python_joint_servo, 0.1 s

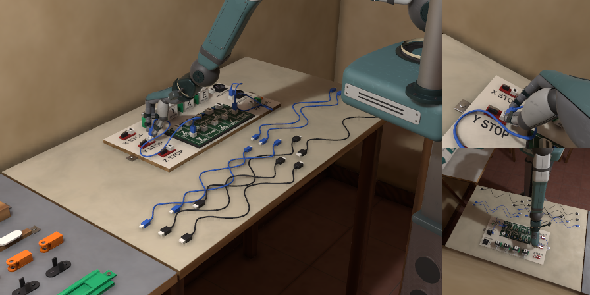R joints -25 73 79 -18 23, 665 314 52, 7 29 -95, 99 12 11, 1, tips 15 35 125, 16 57 126, 6 45 63. Torso joints 836. Base. Camera -655 1175 867, 67 -56 -49, -64 -76 -1
arm.servo_j([-0.439, 1.279, 1.385, -0.319, 0.398])
arm.gripper.move(0.001)
arm.move_thumb(0.015, 0.035, 0.125)
arm.move_index(0.016, 0.057, 0.126)
arm.move_middle(0.006, 0.045, 0.063)
torso.move(0.836)
base.move(0.000, 0.000, 0.000)

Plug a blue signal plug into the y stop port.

arm.servo_j([-0.448, 1.292, 1.315, -0.180, 0.410])
arm.gripper.move(0.000)
arm.move_thumb(0.016, 0.051, 0.120)
arm.move_index(0.019, 0.040, 0.120)
